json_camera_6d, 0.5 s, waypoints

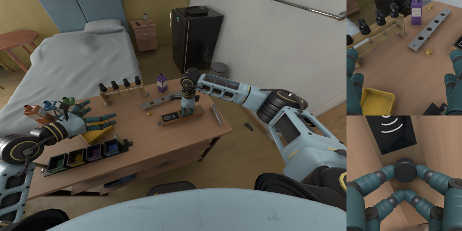R 70 -19 640, 0 57 82, -3 -82 57, 20, tips 19 -17 129, 19 19 130, -19 4 130, -19 -4 130. L -298 -12 468, 36 -42 83, 89 41 -18, 112, tips 19 66 131, 19 -66 131, -19 -66 131, -19 66 131. Base. Camera 568, 0 -57 -82
{"right": {"position": [0.070, -0.019, 0.640], "rotation": [-1.000, 0.026, -0.015, -0.030, -0.822, 0.569], "gripper": 0.020, "thumb": [0.019, -0.017, 0.129], "index": [0.019, 0.019, 0.130], "middle": [-0.019, 0.004, 0.130], "ring": [-0.019, -0.004, 0.130]}, "left": {"position": [-0.298, -0.012, 0.468], "rotation": [0.266, -0.808, -0.525, 0.894, 0.411, -0.180], "gripper": 0.112, "thumb": [0.019, 0.066, 0.131], "index": [0.019, -0.066, 0.131], "middle": [-0.019, -0.066, 0.131], "ring": [-0.019, 0.066, 0.131]}, "base": [0.000, 0.000, 0.000]}

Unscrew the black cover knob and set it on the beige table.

{"right": {"position": [0.064, -0.032, 0.649], "rotation": [-0.644, 0.628, -0.438, -0.765, -0.528, 0.368], "gripper": 0.005, "thumb": [0.019, 0.014, 0.110], "index": [0.019, -0.027, 0.095], "middle": [-0.019, -0.038, 0.088], "ring": [-0.019, 0.038, 0.088]}, "left": {"position": [-0.298, -0.013, 0.467], "rotation": [0.266, -0.809, -0.525, 0.894, 0.411, -0.181], "gripper": 0.112, "thumb": [0.019, 0.066, 0.131], "index": [0.019, -0.066, 0.131], "middle": [-0.019, -0.066, 0.131], "ring": [-0.019, 0.066, 0.131]}, "base": [0.000, 0.000, 0.000]}
